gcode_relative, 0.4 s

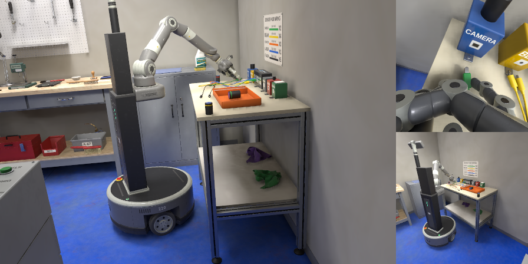R 796 144 885, 62 -27 -74, -13 -96 24, 7, tips 0 -4 166, 30 -53 61, 0 26 183, -30 -54 60. Base. Camera -406 -2128 1274, 33 89 -30, 93 -37 -8

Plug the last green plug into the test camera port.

G91 G1 X0.0 Y0.3 Z-2.4 A0.0 B0.0 C0.0 S0.0
